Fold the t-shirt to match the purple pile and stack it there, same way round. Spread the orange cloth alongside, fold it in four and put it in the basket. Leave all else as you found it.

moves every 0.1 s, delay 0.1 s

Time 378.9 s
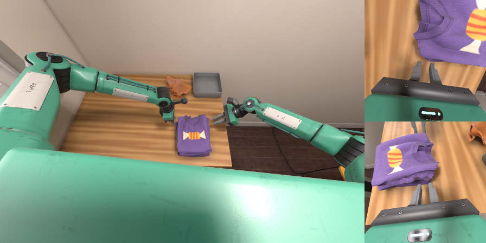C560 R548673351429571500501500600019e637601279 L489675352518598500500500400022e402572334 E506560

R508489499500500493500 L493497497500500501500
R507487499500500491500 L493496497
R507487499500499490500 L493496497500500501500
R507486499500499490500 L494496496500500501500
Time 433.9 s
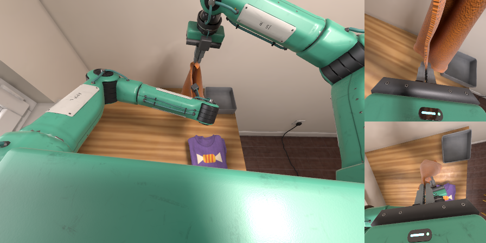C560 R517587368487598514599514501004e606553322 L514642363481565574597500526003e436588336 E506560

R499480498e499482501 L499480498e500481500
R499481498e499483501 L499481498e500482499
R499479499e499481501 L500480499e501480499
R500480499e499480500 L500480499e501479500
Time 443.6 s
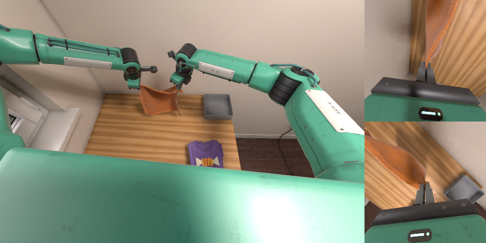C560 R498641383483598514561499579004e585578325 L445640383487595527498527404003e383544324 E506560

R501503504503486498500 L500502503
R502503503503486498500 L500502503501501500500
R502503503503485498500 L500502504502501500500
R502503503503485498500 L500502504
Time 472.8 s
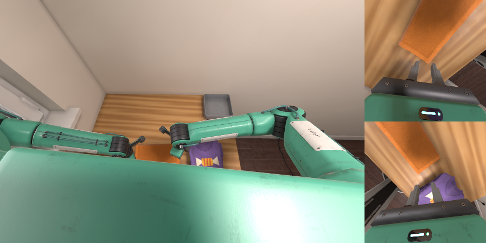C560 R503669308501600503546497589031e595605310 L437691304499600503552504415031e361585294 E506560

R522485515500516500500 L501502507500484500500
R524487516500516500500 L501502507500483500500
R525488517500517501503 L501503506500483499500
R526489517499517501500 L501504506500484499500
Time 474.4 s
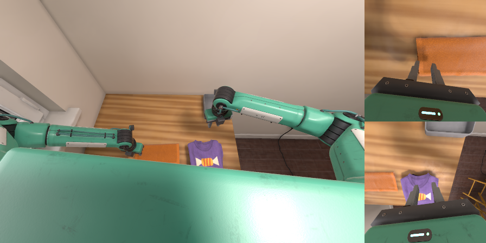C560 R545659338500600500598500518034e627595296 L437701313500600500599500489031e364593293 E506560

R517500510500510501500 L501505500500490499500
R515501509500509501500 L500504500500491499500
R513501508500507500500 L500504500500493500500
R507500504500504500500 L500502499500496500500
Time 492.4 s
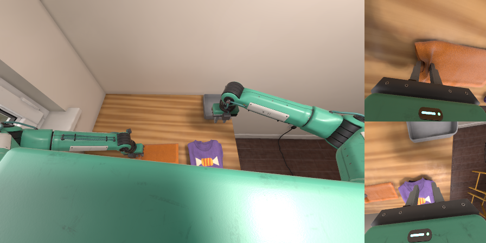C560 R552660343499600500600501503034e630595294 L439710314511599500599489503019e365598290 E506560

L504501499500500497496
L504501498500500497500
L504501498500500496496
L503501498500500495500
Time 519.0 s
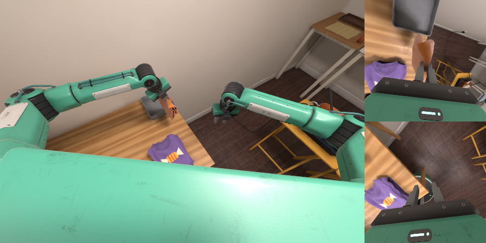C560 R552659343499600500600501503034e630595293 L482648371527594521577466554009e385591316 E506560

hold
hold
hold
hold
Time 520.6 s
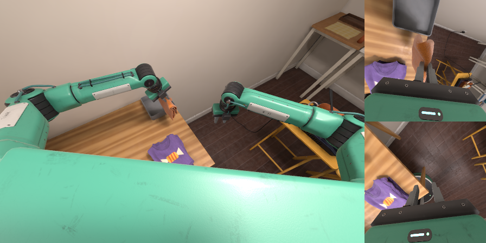C560 R552659343499600500600501503034e630595293 L482648371527594521577466554009e384591316 E506560

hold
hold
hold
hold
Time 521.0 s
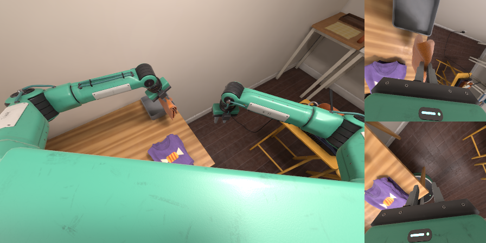C560 R552659343499600500600501503034e630595293 L482648371527594521577466554009e384591316 E506560

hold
L497499504501500499500
L495499510
L493500513501501498500
L493501515502501497500
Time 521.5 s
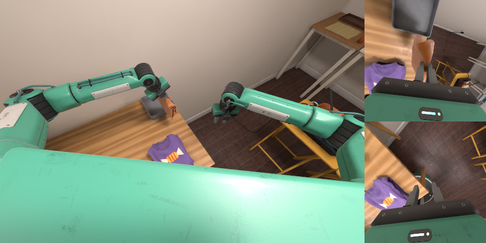C560 R552659343499600500600501503034e630595293 L480648374528593522576465554009e384591316 E506560

L491501517502501497500
L491501518502501497500
L491502519502501497500
L492503519503501497500
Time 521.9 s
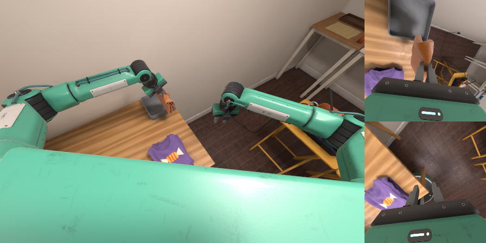C560 R552659343499600500600501503034e630595293 L477649382533592523575460552009e383591315 E506560

L491503520503501497500
L491503520503501496500
L492504520503501496500
L492505520503500496500
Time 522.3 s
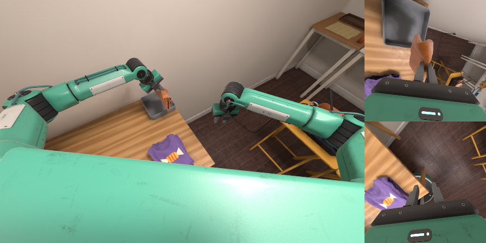C560 R552659343499600500600501503034e630595293 L473651391538589526574454550009e383592315 E506560

L492506519502500496500e505502503
L493507518502501496500
L494507517503501496500
L494507515503501497500
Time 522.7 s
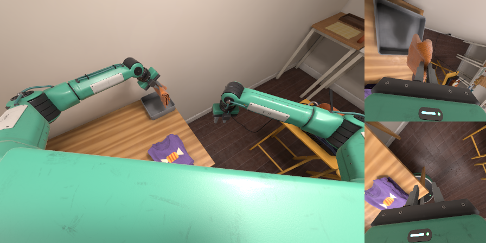C560 R552659343499600500600501503034e630595293 L470655400543586528571449548009e385593315 E506560

L495506513502500497500
L496506512502500497500
L497507511502501497500
L497506510502501497500
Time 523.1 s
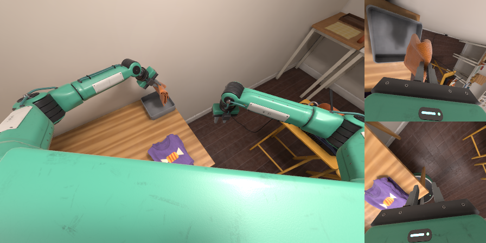C560 R552659343499600500600501503034e630595293 L468658406547583530569445546009e387596316 E506560

L498505508502500497500
L498504505502500498500
L499502502
L500500500
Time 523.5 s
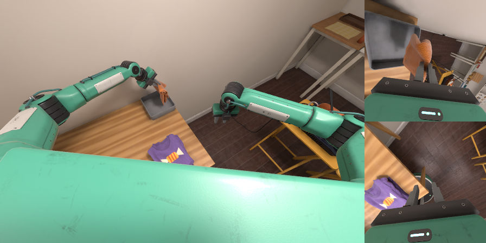C560 R552659343499600500600501503034e630595293 L467661409550581531568441544009e389597316 E506560

hold
hold
hold
hold
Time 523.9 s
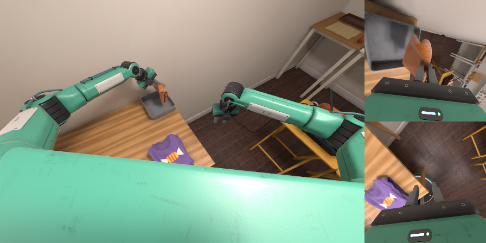C560 R552659343499600500600501503034e630595293 L467661410550581531568441544009e389598316 E506560

hold
L500498499
hold
hold
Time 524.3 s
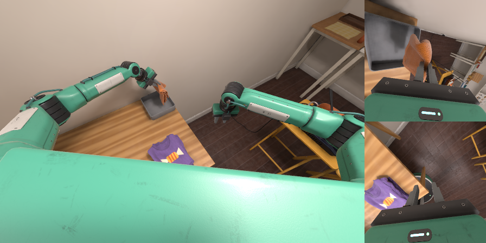C560 R552659343499600500600501503034e630595293 L467661410550581531568441544009e389597316 E506560

hold
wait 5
L508499503
L516499507
L519499509
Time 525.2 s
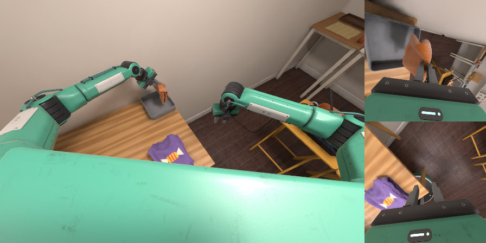C560 R552659343499600500600501503034e630595293 L469661411550581531568441544009e392598318 E506560

L518499509
L517498508
L515498508
L515499508
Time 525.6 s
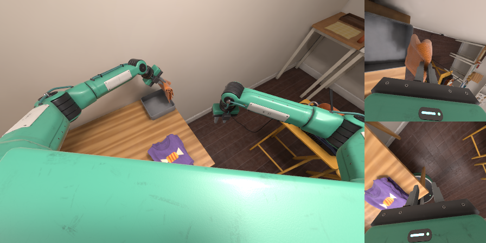C560 R552659343499600500600501503034e630595293 L476661415550581531568441544009e399599321 E506560

L516501508e521499511
L515504508
L513505507
L510506504
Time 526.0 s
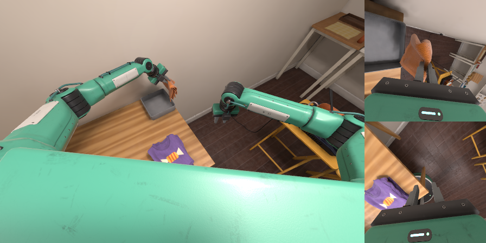C560 R552659343499600500600501503034e630595293 L483663419550581531568441544009e407599325 E506560

L505506502
L503508500
L502509500
L501510500
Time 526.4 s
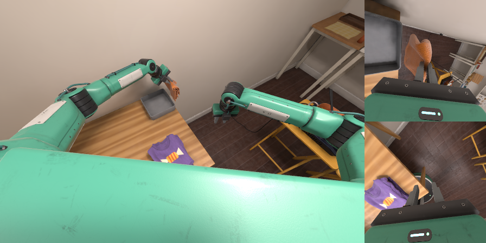C560 R552659343499600500600501503034e630595293 L485666421550581531568441544009e411600325 E506560

L501510499
L498510497
L495509495
L490509493
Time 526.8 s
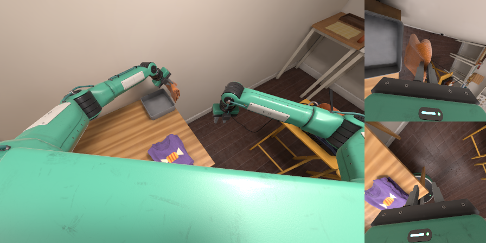C560 R551659343499600500600501503034e630595293 L485671420550581531568441544009e412603324 E506560

L488508492
L488508491500501500500
L490509491
L490509492
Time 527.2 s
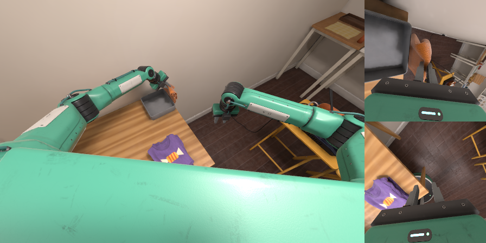C560 R552659343499600500600501503034e630595293 L480676418550581531568441544009e409605322 E506560

L489509493500500500500
L489509492500500501500
L489509492500500501500
L489508492499500501500
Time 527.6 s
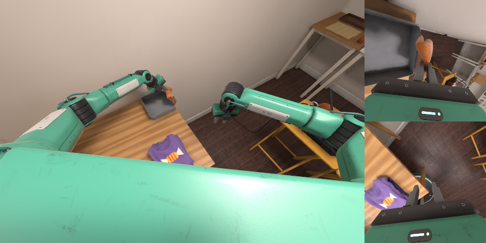C560 R552659343499600500600501503034e630595293 L476680415549582531569442544009e406606319 E506560

L489508492499500502500
L489509492499500502500e498499499
L489509491499500502500
L489508491499500502500
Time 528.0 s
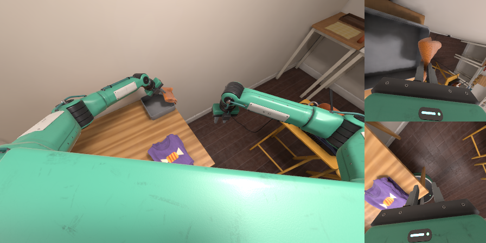C560 R552660343499600500600501503034e630595293 L471685412547583529570445545009e403607318 E506560

L489509491499500502500
L488509492499500502500
L488508492498500503500
L489508492498501503500
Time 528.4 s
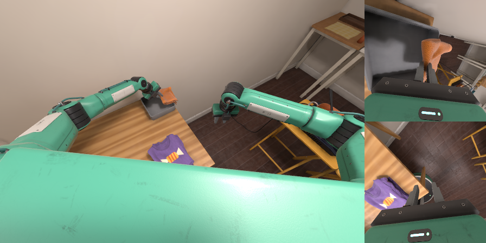C560 R552660343499600500600501503034e630595293 L466689409544585528571448546009e401607316 E506560

L491509492498501503500
L491509492498500504500
L491508493498500504500
L491508493498500504500
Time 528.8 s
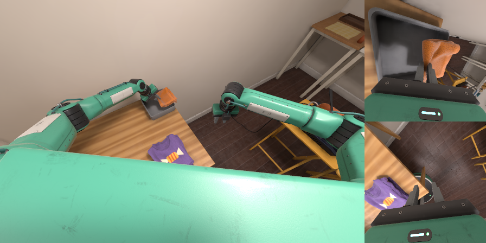C560 R552660343499600500600501503034e630595293 L462693406540588525574453547009e400608316 E506560

L492509493498500504500
L492508494498500504500
L493507494497500503500
L493507495497500503500
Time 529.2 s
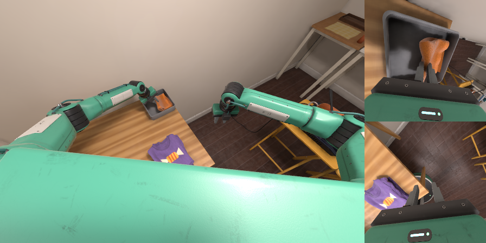C560 R552660343499600500600501503034e630595293 L458697404536591522577458549008e401608316 E506560

L494507495498500504500
L494506495498500504500
L494505495498500504500
L494505495498500504500
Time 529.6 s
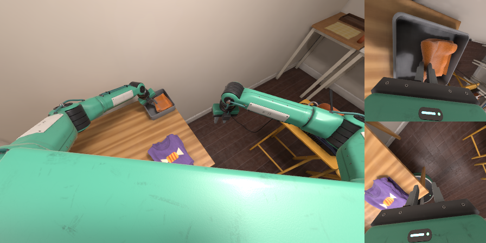C560 R552660343499600500600501503034e630595293 L455701402531593519578464550008e402608316 E506560

L495504495498500503500
L497502497499500502500
L499500498
hold
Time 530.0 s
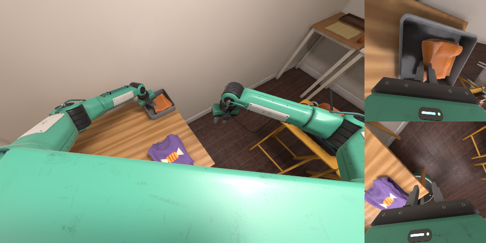C560 R552660343499600500600501503034e630595293 L454703401528595517580467551008e402609316 E506560

hold
L497503497499500501500
L495507496499500502500
L495508495498500503500
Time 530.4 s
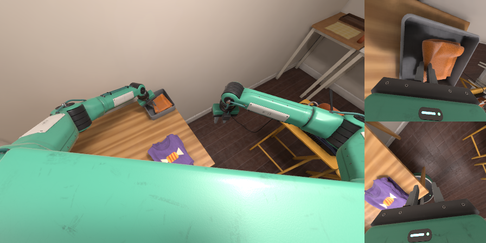C560 R552660343499600500600501503034e630595293 L453704401527595516580469551008e403609316 E506560

L495505496498500504500
L497502497
hold
hold
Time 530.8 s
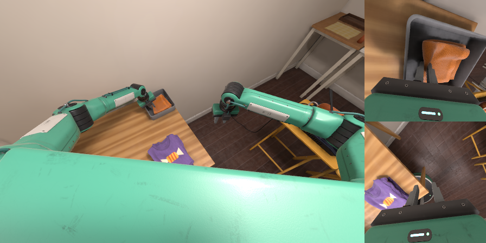C560 R552660343499600500600501503034e630595293 L451706400524596515581472552008e404609316 E506560

hold
L500500499498500503510
L499501499496500505517
L499500498496500506500
L499498498496500507505
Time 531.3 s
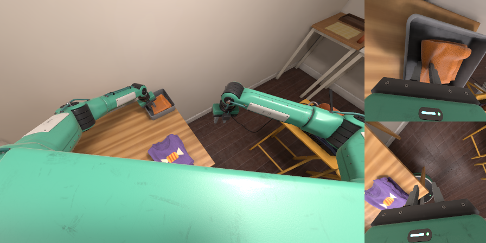C560 R552660343499600500600501503034e630595293 L451707400519597511582478553026e407609319 E506560

L500497498496500506500
L500496498497500506500
L498495499497500506500
L499492499498500504500
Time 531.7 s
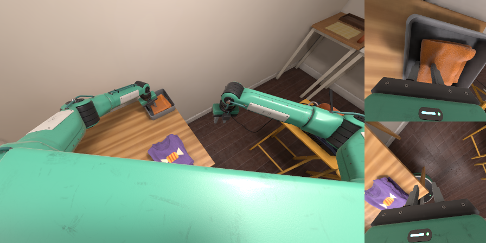C560 R552660343499600500600501503034e630595293 L451706399510599506584488553031e411607321 E506560

L499489498498500503500e502492507
L499485498498500502503
L499479499499500501500
L499475498500500500505
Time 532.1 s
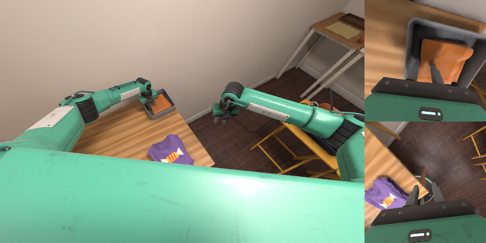C560 R552659343499600500600501503034e630595293 L450701399506600503584493554034e408603323 E506560

L499469498
L499466498500500500506
L498467498
L498471498
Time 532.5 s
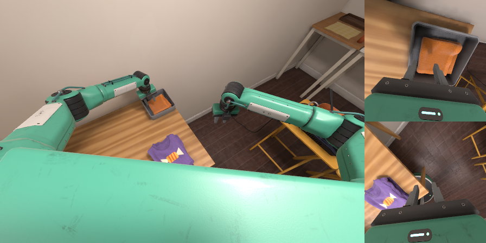C560 R552659343499600500600501503034e630595293 L450688399506600503584493554044e400597323 E506560

L499482499
hold
hold
hold
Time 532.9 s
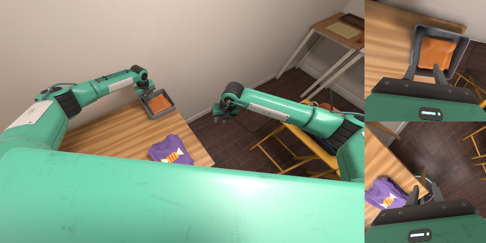C560 R552659343499600500600501503034e630595293 L449682399506600503584493554044e398596323 E506560

L500492496500501500503e499494502
L500485494500502500506
L499480493500502501500
L499479490500502501504
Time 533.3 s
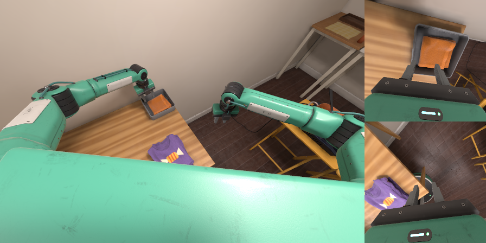C560 R552660343499600500600501503034e630595293 L449678397506600503585494552050e395593323 E506560

L499477488500503500500
L498475485499503500505
L498474482499504501500
L498474479500504501505
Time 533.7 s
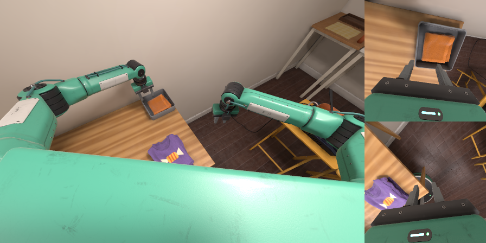C560 R552660343499600500600501503034e630595293 L448668392505600503587495549059e388588320 E506560

L498474475500504501500
L498474471499504501505e481486492
L497475467499504501500
L497476465499504501506
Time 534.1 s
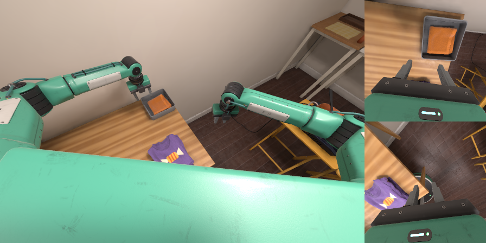C560 R552659343499600500600501503034e630595293 L447657381503600502590496543069e379583316 E506560

L497478461499504501500
L497479459499504501505
L497481457499504501500
L497483456499504500504
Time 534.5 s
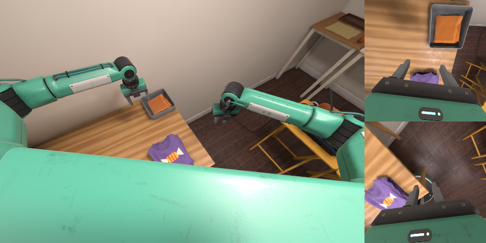C560 R552659343499600500600501503034e630595293 L446648364502600502593498537080e370579309 E506560

L497486456499503500500e483490484
L497488456499503501503
L497489458499503501500
L498490461499503501503
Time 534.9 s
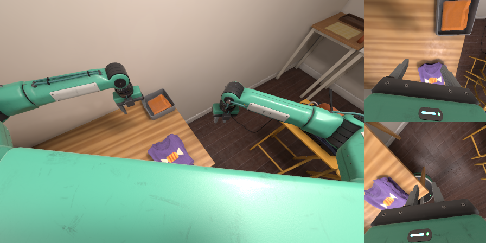C560 R552659343499600500600501503034e630595293 L444643346501600501595499532087e362575301 E506560

L498492465
L498494470499502500500
L499496482
hold
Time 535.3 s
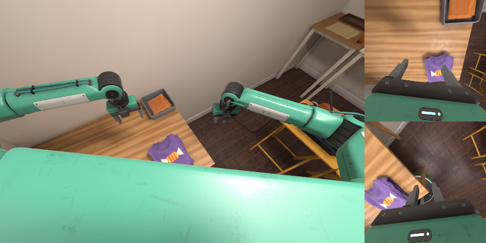C560 R552659343499600500600501503034e630595293 L443640332500600500596500529090e358573296 E506560

hold
hold
hold
hold
